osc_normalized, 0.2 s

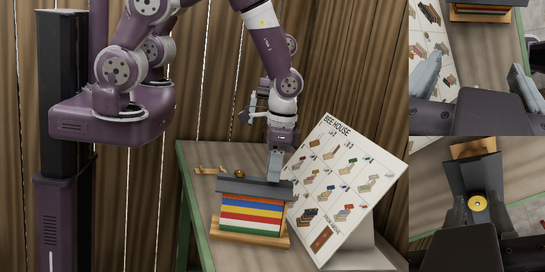R 436 -172 175, 0 1 -100, 0 -100 -1, 33. L 428 1 250, -7 -46 -88, -99 16 -1, 94. Base. Camera 321 -1108 555, -6 95 -31, 99 9 9

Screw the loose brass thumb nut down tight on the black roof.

[0.001, -0.003, 0.001, 0.004, 0.004, 0.020, 0.29, 0.000, 0.000, 0.000, 0.000, 0.000, 0.000, -1.00, 0.000, 0.000, 0.000]
